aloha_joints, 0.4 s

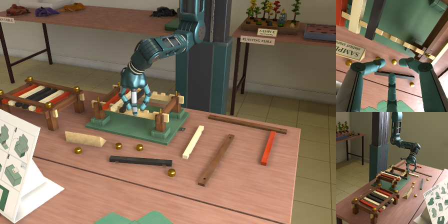R joints 13 -7 104 -40 -91 -100, 319 -127 890, -1 0 -100, 9 100 0, 38, tips 0 -27 153, 24 14 152, -23 14 152. Torso joints 835. Base. Camera 1303 400 1466, -82 -33 -47, -37 93 0
[0.221, -0.130, 1.810, -0.697, -1.581, -1.748, 0.25, 0.000, -0.027, 0.153, 0.024, 0.014, 0.152, -0.023, 0.014, 0.152, 0.835, 0.000, 0.000, 0.000]

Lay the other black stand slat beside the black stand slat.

[0.040, 0.002, 1.621, -0.599, -1.263, -2.064, 0.26, 0.000, -0.027, 0.153, 0.023, 0.014, 0.153, -0.024, 0.013, 0.152, 0.835, 0.000, 0.000, 0.000]
